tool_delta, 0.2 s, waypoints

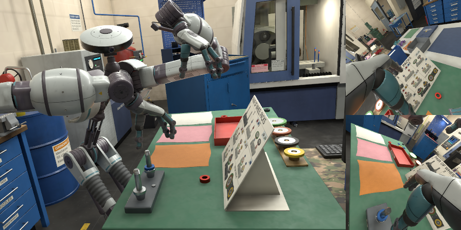R -111 365 978, -1 100 0, 80 0 60, 113, tips 22 -7 153, 29 125 155, 5 127 154. L 78 151 1037, 0 100 0, -82 0 57, 119, tips 21 14 152, 30 -130 154, 6 -130 154. Base. Camera 546, -3 28 96, 99 11 0

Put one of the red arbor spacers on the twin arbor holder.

R479522505500500500489t500505500i500493500m500493500 L500500500500500500500 B500500500
